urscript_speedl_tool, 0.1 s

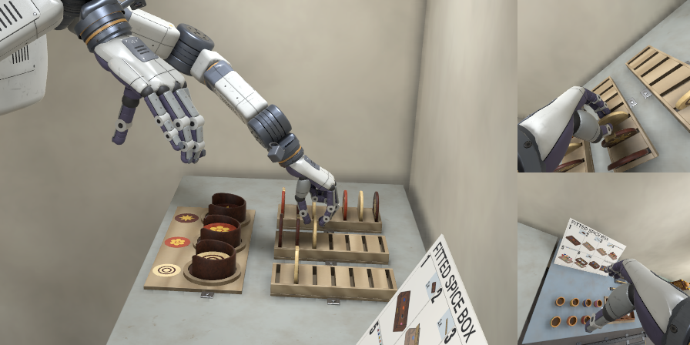R -123 295 937, 0 100 0, 90 0 -44, 96, tips 15 -12 123, 21 106 124, 4 106 125, -13 107 122, -28 104 102. L 134 633 1501, -1 100 0, -100 -1 6, 15, tips 15 -32 124, 23 -62 125, 7 -62 125, -10 -40 66, -21 -39 59. Base. Camera 1511, 1 33 94, 100 -2 0

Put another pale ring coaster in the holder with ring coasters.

speedl(in_tool([0.000, 0.000, 0.000, 0.00, 0.00, 0.00]), a=5) # right
rq_move(0) # right
set_thumb([0.000, 0.000, 0.000]) # right
set_index([0.000, 0.000, 0.000]) # right
set_middle([0.000, 0.000, 0.000]) # right
set_ring([0.000, 0.000, 0.000]) # right
set_little([0.000, 0.000, 0.000]) # right
speedl(in_tool([0.000, 0.000, 0.000, 0.00, 0.00, 0.00]), a=5) # left
rq_move(237) # left
set_thumb([0.000, 0.000, 0.000]) # left
set_index([0.000, 0.000, 0.000]) # left
set_middle([0.000, 0.000, 0.000]) # left
set_ring([0.000, 0.000, 0.000]) # left
set_little([0.000, 0.000, 0.000]) # left
set_base([0.000, 0.000, 0.00])
